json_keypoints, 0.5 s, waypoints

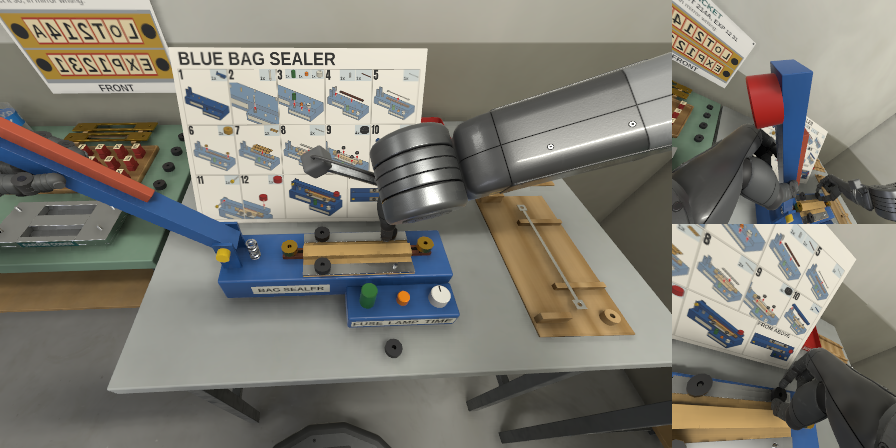R 452 -114 87, 0 1 -100, 92 -40 0, 8, tips 16 31 124, 16 64 125, 7 45 62, -10 43 56, -22 42 51. L 432 270 243, -3 -99 -17, -100 3 0, 16, tips 15 -24 124, 15 -66 126, 6 -45 62, -10 -43 55, -22 -41 51. Base. Head -4 40. Camera 166 -3 447, 64 -6 -77, -7 -100 2
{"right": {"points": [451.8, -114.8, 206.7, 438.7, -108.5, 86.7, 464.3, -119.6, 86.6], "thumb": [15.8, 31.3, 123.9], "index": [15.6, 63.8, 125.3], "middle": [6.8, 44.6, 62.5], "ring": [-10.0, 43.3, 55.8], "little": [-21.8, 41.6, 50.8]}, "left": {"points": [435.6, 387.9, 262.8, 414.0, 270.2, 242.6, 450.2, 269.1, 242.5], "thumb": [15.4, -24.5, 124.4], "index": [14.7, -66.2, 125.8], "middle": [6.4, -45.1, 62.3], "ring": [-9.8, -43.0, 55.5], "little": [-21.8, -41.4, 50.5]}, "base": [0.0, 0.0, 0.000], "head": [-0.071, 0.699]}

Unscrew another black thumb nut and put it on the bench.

{"right": {"points": [448.9, -115.9, 205.8, 441.4, -120.6, 85.7, 457.9, -109.4, 85.9], "thumb": [13.5, 41.6, 121.0], "index": [17.1, 52.7, 122.2], "middle": [6.8, 44.6, 62.4], "ring": [-10.1, 43.6, 55.6], "little": [-21.1, 40.7, 51.5]}, "left": {"points": [435.5, 387.5, 263.5, 421.3, 269.6, 243.1, 442.4, 269.0, 243.1], "thumb": [18.1, -39.4, 120.2], "index": [16.8, -50.8, 121.6], "middle": [6.4, -45.2, 62.3], "ring": [-9.9, -43.2, 55.1], "little": [-21.4, -41.4, 50.6]}, "base": [-0.2, -0.1, 0.000]}
